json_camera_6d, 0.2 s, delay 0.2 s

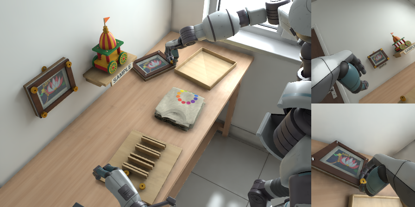R 98 -252 1753, 2 71 71, -49 -61 62, 17, tips 19 38 153, 34 73 154, 9 77 155. L -161 250 978, -55 9 83, 47 85 22, 24, tips 21 -35 153, 30 -80 155, 6 -80 155. Base. Camera 1112, -1 -71 -71
{"right": {"position": [0.098, -0.252, 1.753], "rotation": [-0.871, 0.358, -0.337, -0.491, -0.610, 0.621], "gripper": 0.017, "thumb": [0.019, 0.038, 0.153], "index": [0.034, 0.073, 0.154], "middle": [0.009, 0.077, 0.155]}, "left": {"position": [-0.161, 0.250, 0.978], "rotation": [0.689, -0.517, 0.509, 0.474, 0.852, 0.224], "gripper": 0.024, "thumb": [0.021, -0.035, 0.153], "index": [0.030, -0.080, 0.155], "middle": [0.006, -0.080, 0.155]}, "base": [0.000, 0.000, 0.000]}

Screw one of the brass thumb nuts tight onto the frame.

{"right": {"position": [0.098, -0.254, 1.752], "rotation": [-0.794, 0.439, -0.421, -0.608, -0.556, 0.566], "gripper": 0.024, "thumb": [0.020, 0.033, 0.153], "index": [0.034, 0.080, 0.154], "middle": [0.009, 0.082, 0.155]}, "left": {"position": [-0.161, 0.250, 0.978], "rotation": [0.689, -0.517, 0.508, 0.474, 0.852, 0.224], "gripper": 0.024, "thumb": [0.021, -0.035, 0.153], "index": [0.030, -0.080, 0.154], "middle": [0.006, -0.080, 0.155]}, "base": [0.000, 0.000, 0.000]}
